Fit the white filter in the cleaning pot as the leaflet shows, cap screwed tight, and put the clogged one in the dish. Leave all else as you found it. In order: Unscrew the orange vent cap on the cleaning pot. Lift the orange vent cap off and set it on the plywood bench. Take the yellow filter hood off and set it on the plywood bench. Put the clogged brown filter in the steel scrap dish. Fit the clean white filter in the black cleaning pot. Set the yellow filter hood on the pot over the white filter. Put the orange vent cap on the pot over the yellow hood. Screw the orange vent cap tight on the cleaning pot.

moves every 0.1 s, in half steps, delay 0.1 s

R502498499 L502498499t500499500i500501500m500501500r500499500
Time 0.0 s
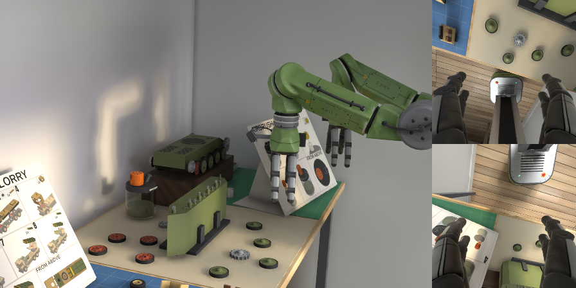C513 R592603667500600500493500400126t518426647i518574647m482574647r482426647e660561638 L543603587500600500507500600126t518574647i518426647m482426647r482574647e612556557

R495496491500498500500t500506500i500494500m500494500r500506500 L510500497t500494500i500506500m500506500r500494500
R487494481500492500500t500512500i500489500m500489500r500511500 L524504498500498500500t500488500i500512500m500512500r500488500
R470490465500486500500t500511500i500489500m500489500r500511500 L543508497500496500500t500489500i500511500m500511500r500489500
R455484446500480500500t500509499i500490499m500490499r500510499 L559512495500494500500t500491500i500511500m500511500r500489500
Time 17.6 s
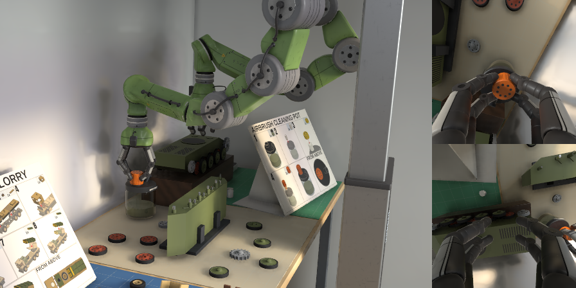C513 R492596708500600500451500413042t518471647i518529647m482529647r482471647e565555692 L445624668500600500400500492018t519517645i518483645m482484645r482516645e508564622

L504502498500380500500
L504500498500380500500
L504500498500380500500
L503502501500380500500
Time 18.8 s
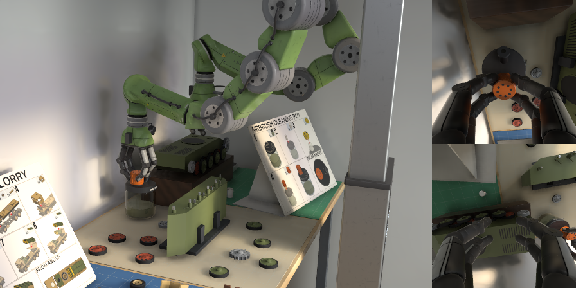C513 R492596708500600500451500413042t518471647i518529647m482529647r482471647e565555692 L445623667500600500592500461020t519518645i518482645m482483645r482518645e508567622

Lt500502500i500498500m500498500r500502500
Lt500505500i500494500m500493500r500506500
Lt500507501i500492501m500491501r500508501
L501498502m500491501r500508501
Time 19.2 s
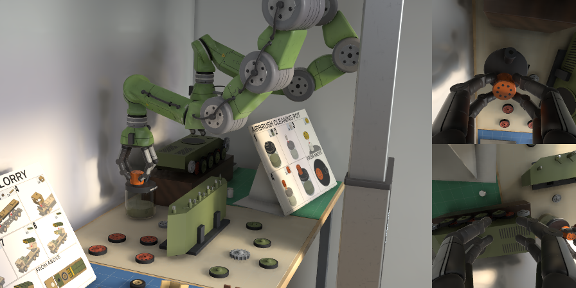C513 R492596708500600500451500413042t518471647i518529647m482529647r482471647e565555692 L445623667500600500596500472026t519522646i518479645m482480645r482521646e508567623

L500496500501508502500m500496501r500504501
L502494499501550502500
L504494498500594500500
L502494499500614500500
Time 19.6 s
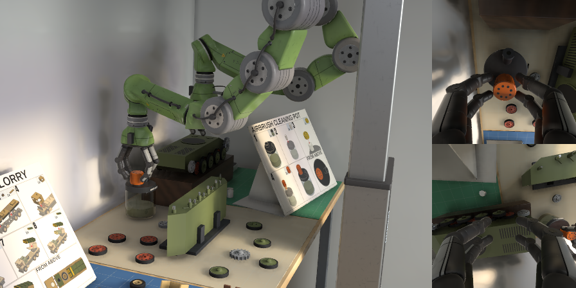C513 R492596708500600500451500413042t518471647i518529647m482529647r482471647e565555692 L445623668500600500591500458037t519527646i518473646m482472646r482527647e508567622

L501498497500618500500t499500500
L501500497500622500500
L502498499500620500500
L502498499500620500500
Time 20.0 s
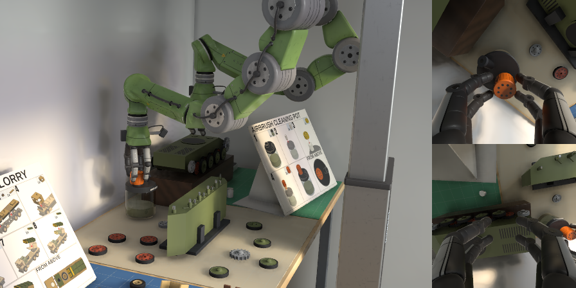C513 R492596708500600500451500413042t518471647i518529647m482529647r482471647e565555692 L445623668500600500525500403038t518527646i518473646m482473646r482527647e508566622

L502498499500620500500
L504500498498620501500
L502498499498620501500
L502498499500620500500
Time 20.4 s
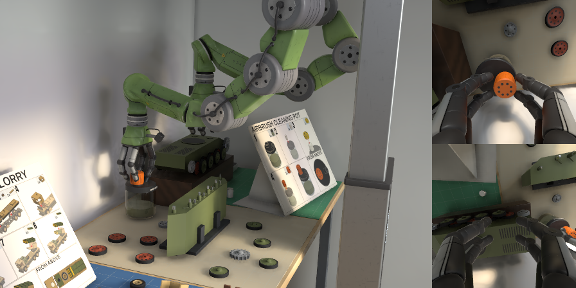C513 R492596708500600500451500413042t518471647i518529647m482529647r482471647e565555692 L445623668500600500440500420038t518527646i518473646m482473646r482527647e508565622

L501498497500620500500
L501500497500620500500
L502498499500620500500
L504498498500618500500
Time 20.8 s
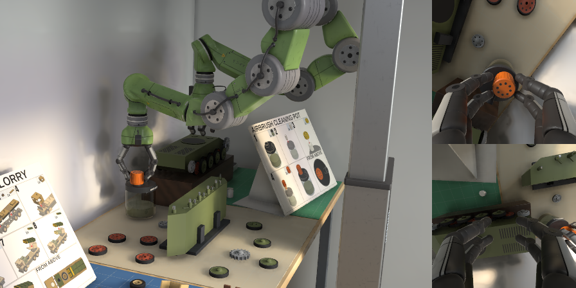C513 R492596708500600500451500413042t518471647i518529647m482529647r482471647e565555692 L445623668500600500400500497038t518527646i518473646m482473646r482527647e508563622

L502498499500620500500
L502500499500620500500
L502498499500620500500
L502498499500618500500
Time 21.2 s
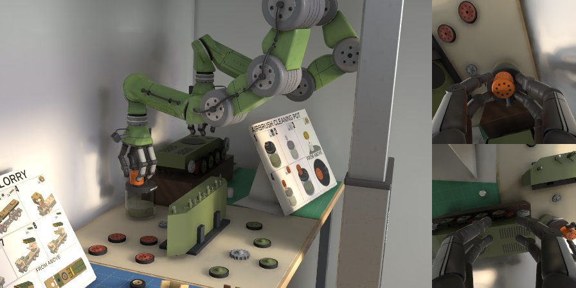C513 R492596708500600500451500413042t518471647i518529647m482529647r482471647e565555692 L445623668500600500435500576038t518527646i518473646m482473646r482527647e508562622

L502498499501618502500t500498500i500502500m500502500r500497500
L502498499501620502500t500495500i500508500m500508500r500495500
L504498498500612500500i500504500m500510500r500495500
L501500497500570500500t500496500i500504500m500505500r500495500
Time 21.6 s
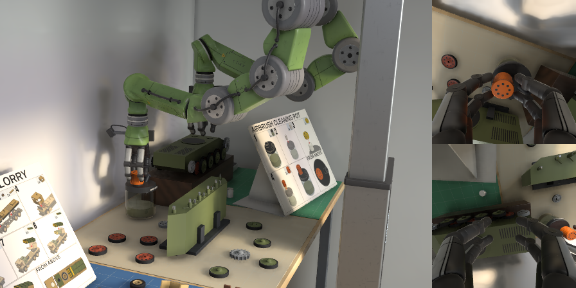C513 R492596708500600500451500413042t518471647i518529647m482529647r482471647e565555692 L445622668499600500519500598033t518524646i518476646m482475646r482525647e508560622

L501500497500526500500t500496500i500504500m500499500r500495500
L502502499t501500500i500501500m500501500r500499500
L501502502500490500500t500494497i500511496m500512496r500490496
L503504501500448500500t500487495i500521492m500523492r500480492
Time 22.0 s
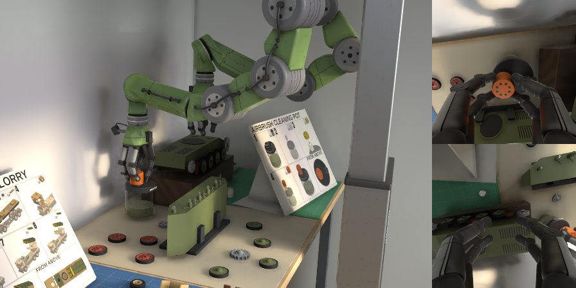C513 R492596708500600500451500413042t518471647i518529647m482529647r482471647e565555692 L445623667500600500549500587026t518520646i518479647m482479647r482520647e508559622

L502504499500406500500t500483493i500526489m500528488r500475489
L502502499502384499500i500523490m500525489r500477490
L503502501502380499500t500484493i500525488m500526487r500476488
L503500501500380500500t499484493i500526488m500527487r500475488
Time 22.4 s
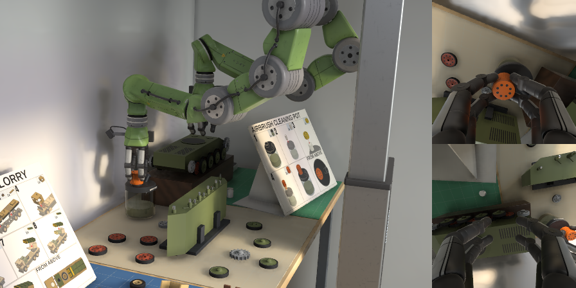C513 R492596708500600500451500413042t518471647i518529647m482529647r482471647e565555692 L445623667500600500492500600018t519517645i518482645m482484645r482516645e508561622

L503500501500378500500
L503500501500378500500i500525489m500525488r500476489
L503500501500380500500t499485493i500524489m500524488r500477489
L503500501500378500500
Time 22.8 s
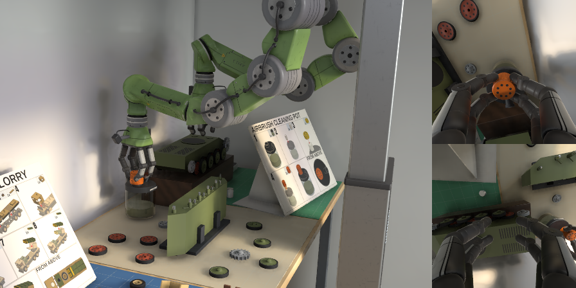C513 R492596708500600500451500413042t518471647i518529647m482529647r482471647e565555692 L445623667500600500418500557018t519516645i518483645m482485645r482516645e508563622

L503500501500378500500t499486494i500523490m500523489r500478490
L503500501500380500500
L503500501500380500500
L503500501500380500500
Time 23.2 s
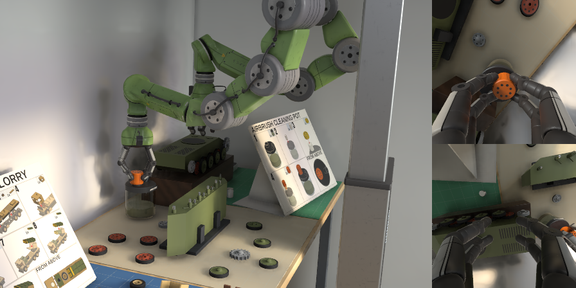C513 R492596708500600500451500413042t518471647i518529647m482529647r482471647e565555692 L445623668500600500404500470018t519517645i518483645m482485645r482516645e508564622

L504500500500378500500
L504500500500380500500
L503500501502378499500
L503500501502380499500
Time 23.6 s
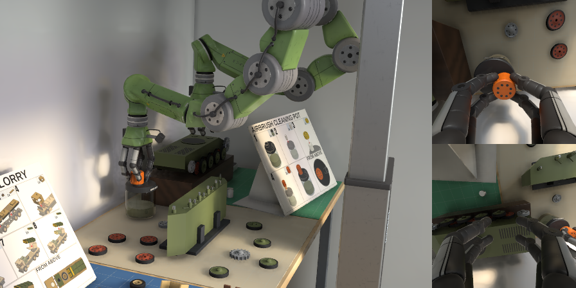C513 R492596708500600500451500413042t518471647i518529647m482529647r482471647e565555692 L445623667500600499463499407018t519517645i518483645m482485645r482516645e508565623

L503502501500378500500
L503502501500380500500
L503500501500380500500t499489496i500517494m500518493r500482493
L503500501500378500500t500496499i500506498m500506498r500494498
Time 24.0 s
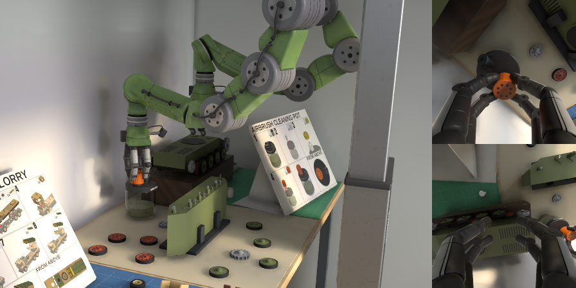C513 R492596708500600500451500413042t518471647i518529647m482529647r482471647e565555692 L445623667500600500550500413018t519517645i518483645m482485645r482516645e508566623

L503498501501386502500t500501500i500499500m500499500r500501500
L503500501501430502500i500499500m500499500
L503500501500474500500t500501500i500498500m500499500r500501500
Lt500502500i500498500m500499500r500501500
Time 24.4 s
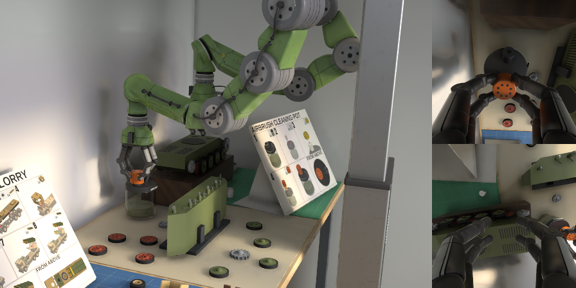C513 R492596708500600500451500413042t518471647i518529647m482529647r482471647e565555692 L445623667500600500595500470022t519519645i518481645m482482646r482519645e508567623

Lt500505500i500495500m500494500r500505500
Lt499508501i500493501m500491501r500507501
Lt499506501m500490501r500508501
L502498499501508502500t499503501m500495501r500505501
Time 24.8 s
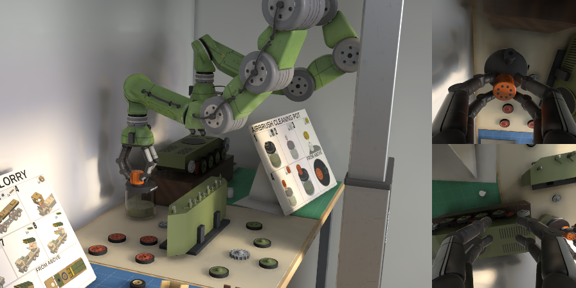C513 R492596708500600500451500413042t518471647i518529647m482529647r482471647e565555692 L445623668500600500596500472031t519524646i518477646m482477646r482523646e508567623

L502494499501546502500m500499500r500502500
L502492499500588500500
L501494497500608500500r500499500
L503498496500610500500
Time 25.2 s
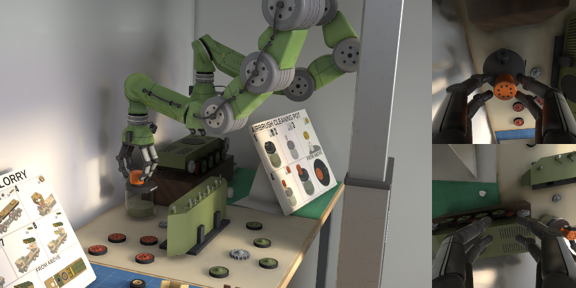C513 R492596708500600500451500413042t518471647i518529647m482529647r482471647e565555692 L445622668500600500581500442038t518527647i518474646m482472647r482528646e508566623

L504500498499610498500
L502500499500610500500
L500498500500610500500
L502498499500612500500
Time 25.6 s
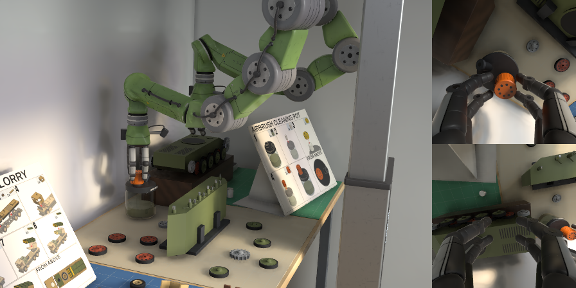C513 R492596708500600500451500413042t518471647i518529647m482529647r482471647e565555692 L445622668500600500512500401038t518527647i518474646m482473647r482527646e508566622

L502498499500612500500
L504500498500610500500
L502498499500610500500
L501498497500612500500
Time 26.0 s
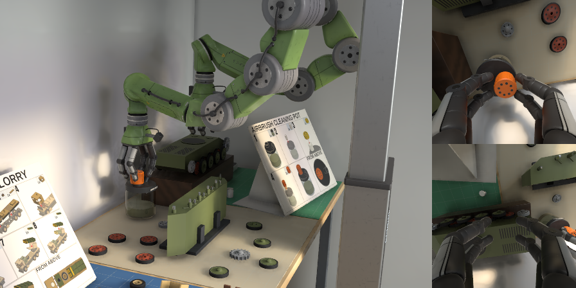C513 R492596708500600500451500413042t518471647i518529647m482529647r482471647e565555692 L445622668500600500435500424038t518527647i518474646m482473647r482527646e508565622

L501498497500612500500
L502500499500612500500
L502498499501612502500
L504498498501612502500
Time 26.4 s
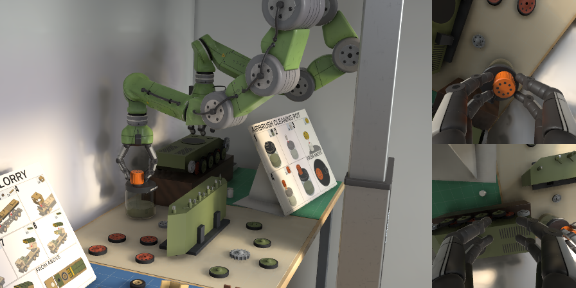C513 R492596708500600500451500413042t518471647i518529647m482529647r482471647e565555692 L445622668500600500400500497038t518527647i518474646m482473647r482527646e508563622

L502498499500610500500
L502498499500610500500
L502498499500610500500
L502500499500610500500t500497500i500502500m500503500r500498500
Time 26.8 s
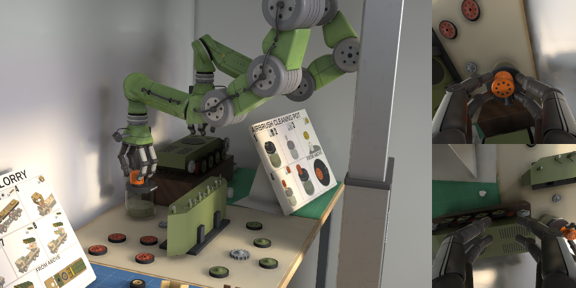C513 R492596708500600500451500413042t518471647i518529647m482529647r482471647e565555692 L445622668500600500431500572038t518527647i518474646m482473647r482527646e508562622

L502498499500612500500t500495500i500504500m500508500r500495500
L501498497501604502500t500495500m500505500
L501500497501566502500t500495500i500504500m500505500r500495500
Lt500495500i500504500m500501500r500495500
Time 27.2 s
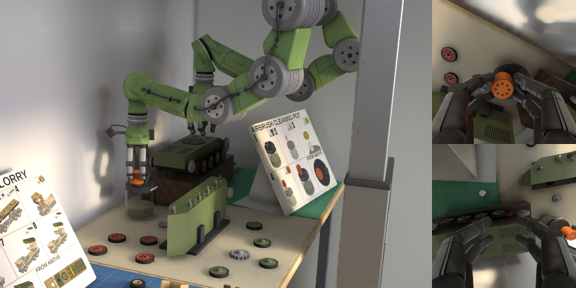C513 R492596708500600500451500413042t518471647i518529647m482529647r482471647e565555692 L445622668500600500504500600030t518523647i518477646m482478647r482523646e508560622

L502502499i500504500m500499500r500496500
L502502499500492500500t500499500i500501500m500501500r500499500
L502504499500454500500t500496499i500507498m500509498r500493498
L502504499500412500500t500491496i500514495m500516495r500487495
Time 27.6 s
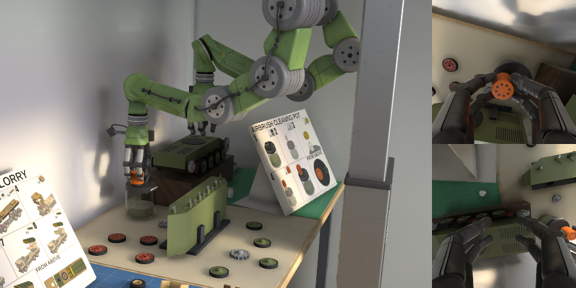C513 R492596708500600500451500413042t518471647i518529647m482529647r482471647e565555692 L445622668500600500513500599023t518518647i518479646m482478647r482519646e508560622

L503502501500392500500t500492497i500511496m500514495r500489496
L503502501500388500500t500493497i500511496m500514495r500489496
L503500501500388500500t500493497i500512496m500514495r500488496
L503500501500388500500t500492497i500514496m500516495r500487495
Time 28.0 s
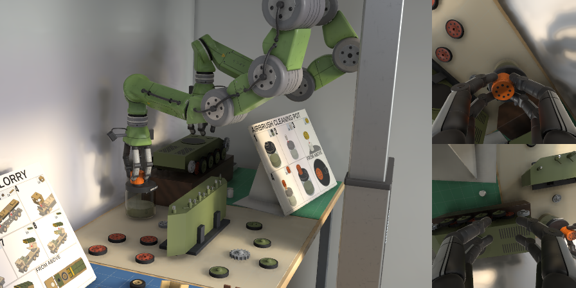C513 R492596708500600500451500413042t518471647i518529647m482529647r482471647e565555692 L445623668500600500444500583018t519516646i518482645m482481646r482516645e508562622

L503500501500388500500t500490496i500515495m500517494r500485494
L503500501500386500500
L503502501501388502500
L503502501501390502500t499491496i500514495m500515494
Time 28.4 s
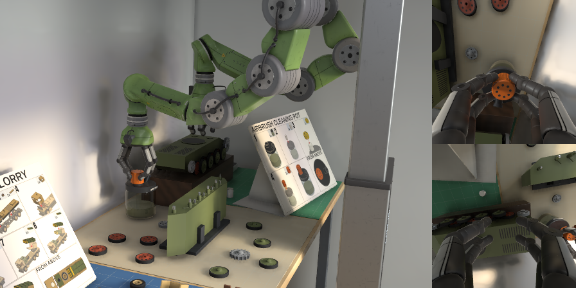C513 R492596708500600500451500413042t518471647i518529647m482529647r482471647e565555692 L445623668500600500401500513018t519516645i518482645m482482646r482516645e508563623

L503500501502388499500
L503500501502388499500
L503502501500386500500
L503500501500388500500t500489496i500515494m500517493r500483493
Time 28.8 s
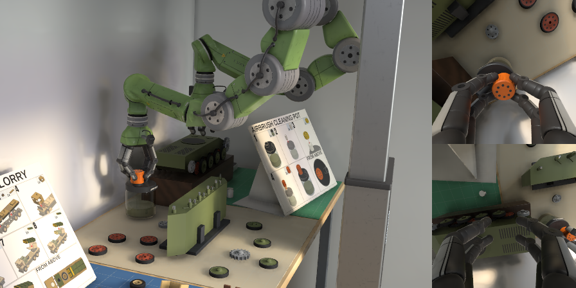C513 R492596708500600500451500413042t518471647i518529647m482529647r482471647e565555692 L445623667500600500423500436018t519516645i518483645m482482646r482517645e508565622

L503500501500388500500t500488496
L501500502500388500500i500516494m500518493r500482493
L501500502500390500500t499488495
L503500501500390500500i500515494m500517493r500483493
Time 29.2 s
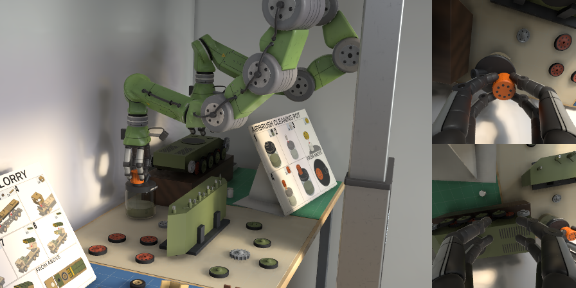C513 R492596708500600500451500413042t518471647i518529647m482529647r482471647e565555692 L445623668500600500496500400017t519516646i518483645m482483646r482517645e508565623

L503500501501388502500t499490496i500514495m500515494r500484494
L503500501501388502500
L503500501503388501500i501513495r501485494
L500498500502394499500
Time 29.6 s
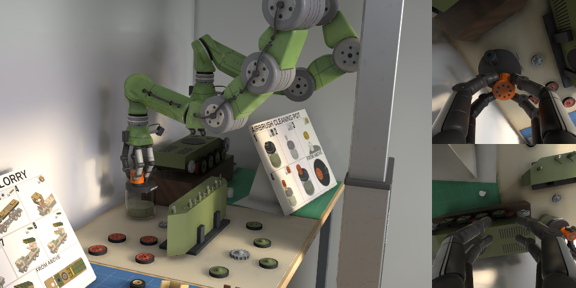C513 R492596708500600500451500413042t518471647i518529647m482529647r482471647e565555692 L446623668500600500571500429017t519516646i518483645m482483646r482517645e508566623

L500498500500434500500
hold
Lr501484494
L502498499500500500500r501484494
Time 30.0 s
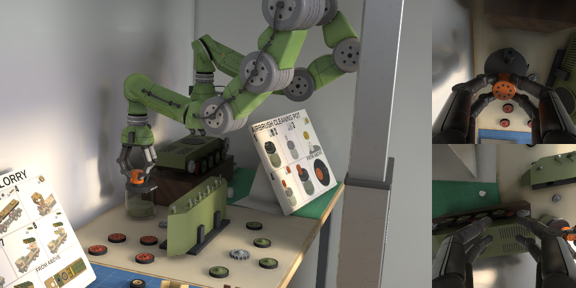C513 R492596708500600500451500413042t518471647i518529647m482529647r482471647e565555692 L445623668500600500596500472017t519516646i518483645m482483646r482517645e508567623

L502496499
L503486501
L503470501
L502454499
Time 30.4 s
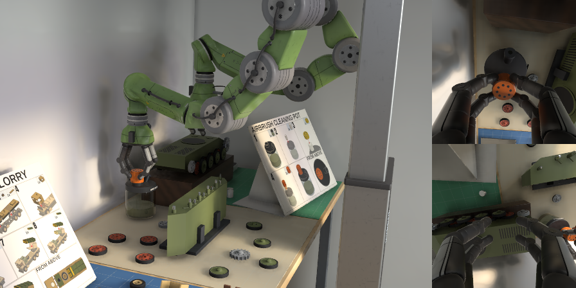C513 R492596708500600500451500413042t518471647i518529647m482529647r482471647e565555692 L445621668500600500596500472017t519516646i518483645m482483646r482517645e508566623

L501450497
L502466499i501513496m501514495r501485494
L502486499500500500500
hold
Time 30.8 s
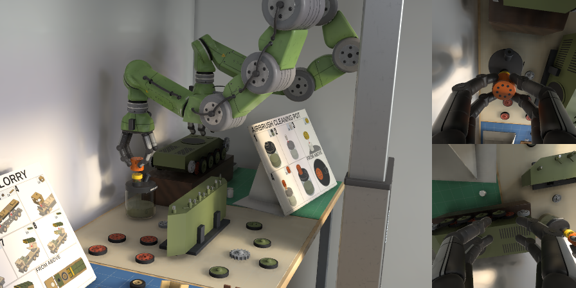C513 R492596708500600500451500413042t518471647i518529647m482529647r482471647e565555692 L445613668500600500596500472017t519516645i518483645m482483645r482516645e507565623

hold
L501500481500506500500t499491496i501512495m501513495r501486494
L500502462500514500500t499492497i501512496m501513496r501487495
L498504437500524500500
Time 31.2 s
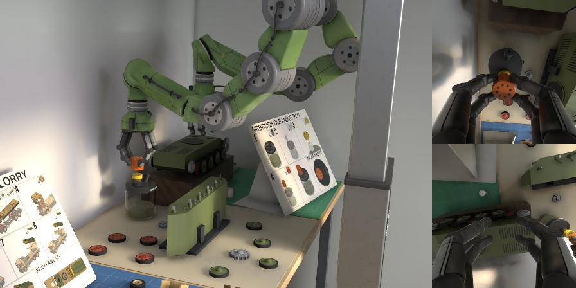C513 R492596708500600500451500413042t518471647i518529647m482529647r482471647e565555692 L445613667500600500595500470017t519516645i518483645m482483645r482516645e507565622

L495508419500534500500t499491497i501513495m501514495r501486495
L494520408500538500500
L494538410500536500500t499492497i501512495m501513495r501487495
L497564431499528498500i501511496m501512495r501488495
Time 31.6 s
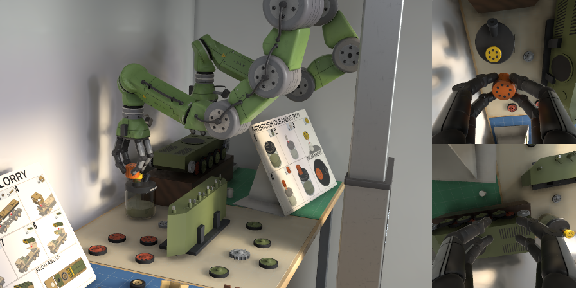C513 R492596708500600500451500413042t518471647i518529647m482529647r482471647e565555692 L444615651500600501586501449017t519516646i518483645m482483646r482516645e511568614

L499584455497518499500t499493498i501510497m501511496r501489496
L500598479498508501500t499493497i501510496m501511496r501489496
L502600495i501510496m501511496r501489496
L502584499t499494497i501509496m501510496r501490496
